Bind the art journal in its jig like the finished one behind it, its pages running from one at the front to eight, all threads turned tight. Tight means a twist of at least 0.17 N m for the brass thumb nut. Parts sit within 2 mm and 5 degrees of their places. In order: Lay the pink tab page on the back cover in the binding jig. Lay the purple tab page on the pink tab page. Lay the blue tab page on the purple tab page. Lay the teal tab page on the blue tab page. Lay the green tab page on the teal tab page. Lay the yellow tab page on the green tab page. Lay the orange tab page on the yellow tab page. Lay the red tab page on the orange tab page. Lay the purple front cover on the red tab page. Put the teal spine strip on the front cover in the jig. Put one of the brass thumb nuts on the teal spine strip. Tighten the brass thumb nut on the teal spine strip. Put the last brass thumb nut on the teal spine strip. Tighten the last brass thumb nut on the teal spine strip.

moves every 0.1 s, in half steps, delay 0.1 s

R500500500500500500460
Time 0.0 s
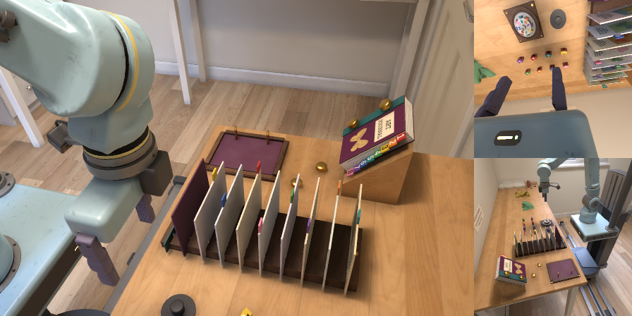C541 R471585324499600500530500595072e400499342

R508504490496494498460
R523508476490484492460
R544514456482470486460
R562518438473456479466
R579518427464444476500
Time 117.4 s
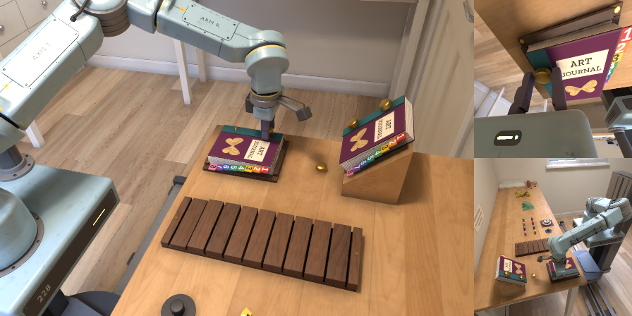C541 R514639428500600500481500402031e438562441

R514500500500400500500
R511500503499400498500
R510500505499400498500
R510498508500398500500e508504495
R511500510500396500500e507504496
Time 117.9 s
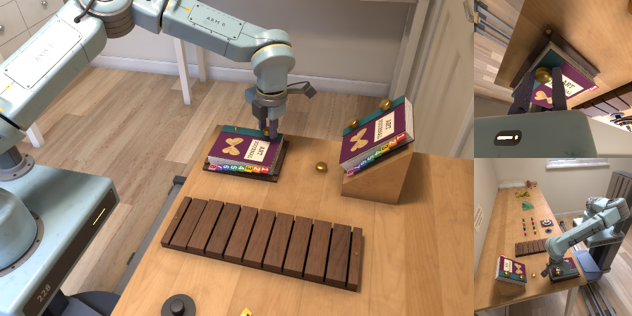C541 R517639429500600500570500428031e440562439

R507500512500394500500e505502497
R505500511500396500500e503502498
R502500511500398500500e502500499
R500500512500398500500e500500500
R497500514502400499500e500490496
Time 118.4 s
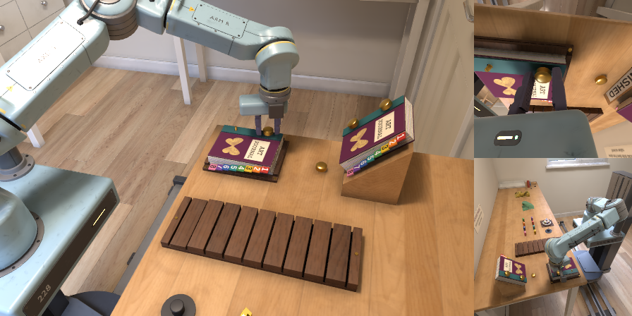C541 R519638432500600500598500519031e441562438

R494502513500400500500e505466478
R494498509499400498500e512444459
R491498508501396497500e517438447
R488498507500402500500e519444443
R489496502500420500500e512462459
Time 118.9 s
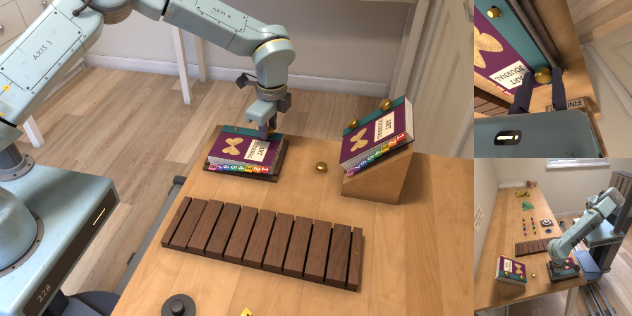C541 R516639435500600500540500591031e445549427

R494498499499446498469e503480479
R496500498499476498500
R499500498
hold
hold
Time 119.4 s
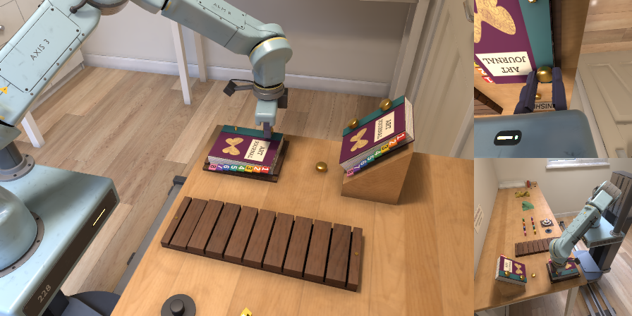C541 R515639434500600500517500599024e445546424

hold
R502500499500512500500
R503500498500536500500
R505500497501562502500
R507500496501584502500
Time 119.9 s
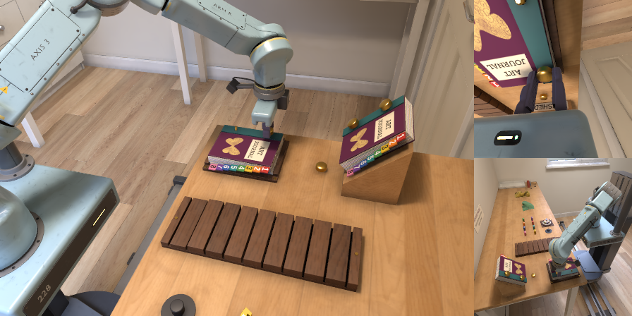C541 R516639434500600500542500591024e445548426

R508502495501596502500e493522523
R506502494501600502500
R505502492500600500500
R504502491500600500500
R501502490501600502500
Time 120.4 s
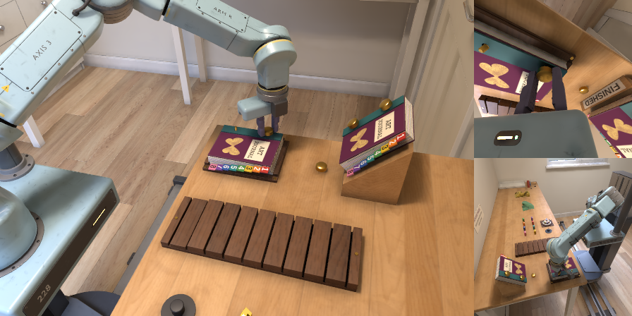C541 R518639432500600500598500519024e444552430

R499502491501600502500
R497502492501602502500
R495502492501602502500
R495502492501602502500e492512514
R493502493501602502500
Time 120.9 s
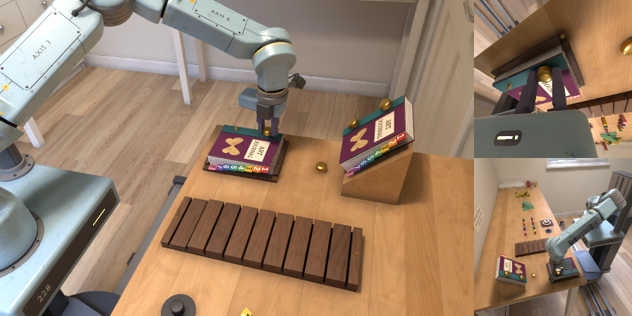C541 R517639429500600500571500430024e442554433

R492502495501600502500
R491502496501602502500
R490502499501602502500
R491502501501602502500
R492502503501600502500
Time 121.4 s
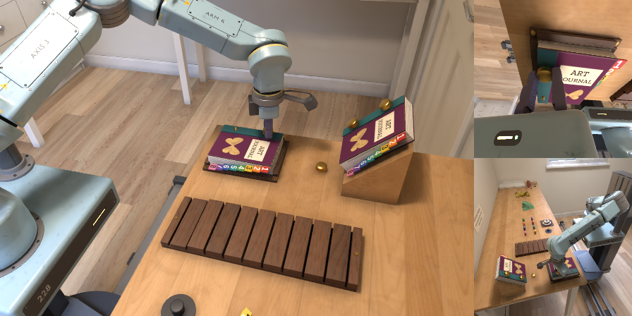C541 R514639429500600500483500402024e440555436

R492502503500598500500
R493502504500598500500e488510515
R494502506500596500500e491512515
R495502508500596500500e491510512
R496502509498596501500
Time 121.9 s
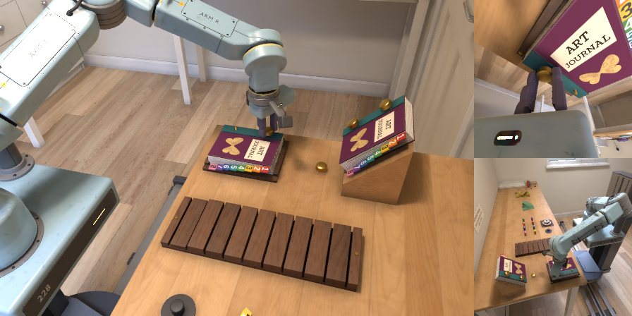C541 R512639430500600500411500455024e437557439

R498502508499596503500
R499502510501594502500
R501502509501594502500
R503502508499592503500
R504502507499594503500
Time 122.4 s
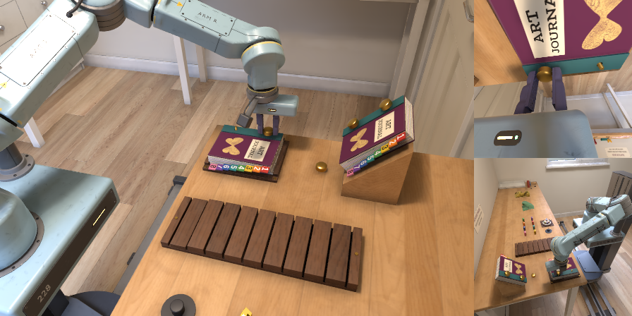C541 R512639433500600500409500542024e436559440

R504502507501588502500e500522512
R505502504501576502500
R504502502501556502500
R501502502501528502500
R500502500
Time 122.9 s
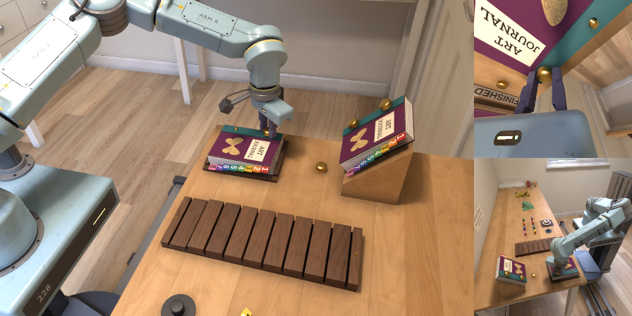C541 R514639434500600500449500586024e436562442

hold
hold
R500502500500500500510
R500502500500500500508
hold
hold
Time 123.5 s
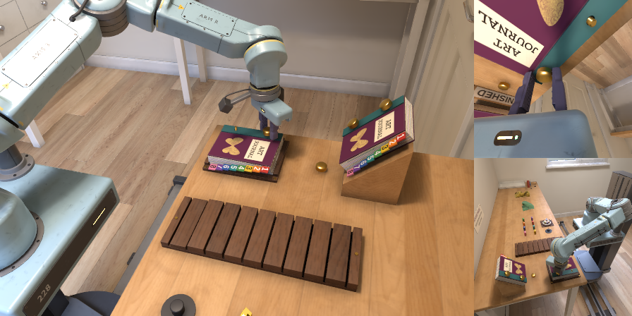C541 R513639434500600500449500586032e436562442

R499500498500490500500
R496500500500466500500
R492500498500442500500
R491500496500424500500
R491500494500412500500e494496501
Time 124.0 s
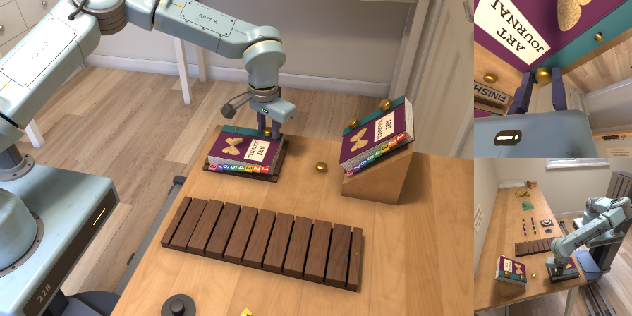C541 R512639434500600500420500560032e435560442

R494500490500408500500e496498500
R497500488499408498500
R500500488501408497500
R503500489500406500500
R504500488500406500500e513482483
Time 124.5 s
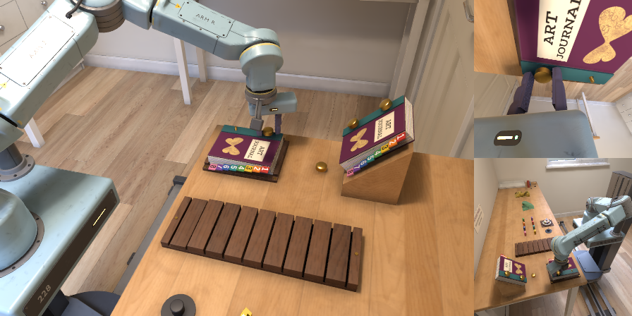C541 R511639431500600500403500476032e436559441

R507500489500404500500e516470473
R507498489500404500500
R509498492502402499500
R510500494501400497500
R511500495499400498500
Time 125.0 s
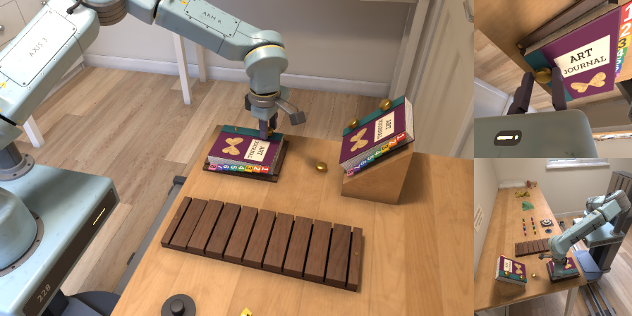C541 R514639428500600500461500408032e439554435

R512500497500402500500
R513500502500398500500
R514500503500398500500
R511500507500396500500
R511498507502396499500
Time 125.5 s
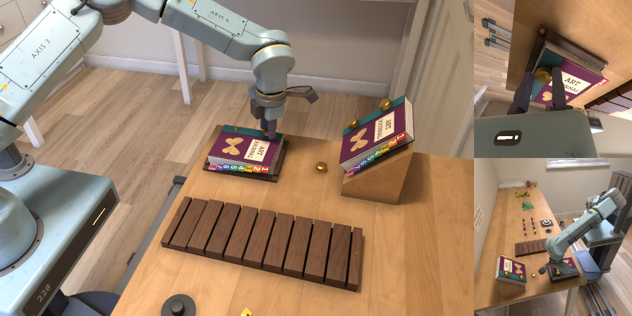C541 R517639428500600500554500416032e443552431

R510498508501394497500e508498490
R506500510499396498500
R504502514500396500500
R503500512500396500500
R500500512499396498500
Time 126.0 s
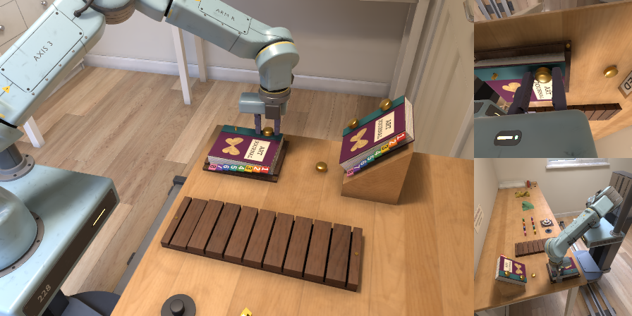C541 R519639431500600500600500500032e446551427

R497498514499396498500
R494498513500394500500
R493500511500396500500
R491500508499398498500
R490500504499412498500
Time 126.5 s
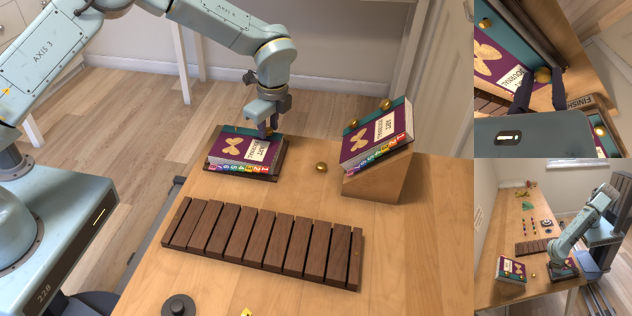C541 R517639434500600500554500584032e447547424

R490500499500432500469
R493500497500462500500
hold
hold
hold
